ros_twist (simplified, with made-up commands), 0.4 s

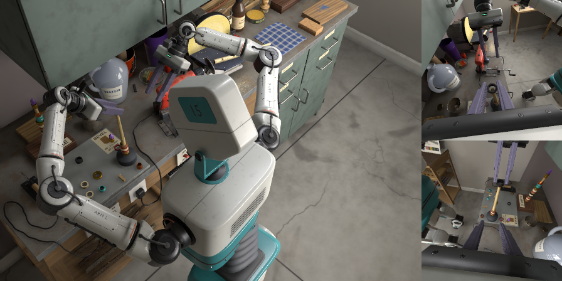R 488 -194 257, 6 66 -74, 100 -8 0, 44. L 513 -37 294, -6 -70 -71, -100 9 0, 28. Base. Camera -377 598 1436, 38 -50 -78, -78 -63 2

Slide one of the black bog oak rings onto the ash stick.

right_twist: {linear: {x: 0.000, y: 0.000, z: 0.000}, angular: {x: 0.00, y: 0.00, z: 0.00}}
right_gripper: {position: 0.044}
left_twist: {linear: {x: 0.003, y: 0.002, z: -0.133}, angular: {x: 0.00, y: 0.00, z: 0.00}}
left_gripper: {position: 0.000}
cmd_vel: {linear: {x: 0.000, y: 0.000}, angular: {z: 0.000}}
